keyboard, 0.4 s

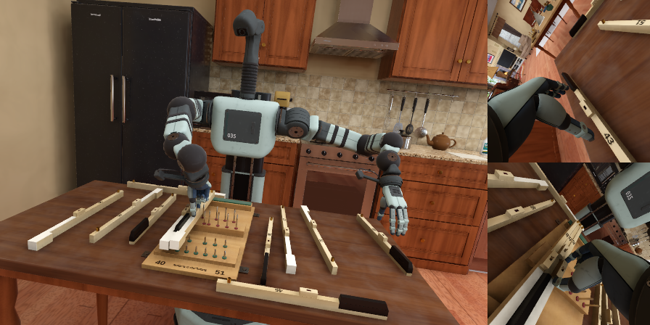R -105 335 797, 2 100 3, 13 -4 99, 22, tips 12 15 104, 13 61 105, 6 36 58, -8 30 53. L 468 341 824, 0 100 0, 1 0 100, 81, tips 13 10 103, 18 -89 104, 3 -89 105, -11 -90 102. Base. Camera 410, 2 23 97, 100 -10 0

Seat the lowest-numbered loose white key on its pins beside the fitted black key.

R> a16 r36 w9 z10 thumb 0 -8 0 index 0 10 0 middle 0 0 2 ring 0 2 2
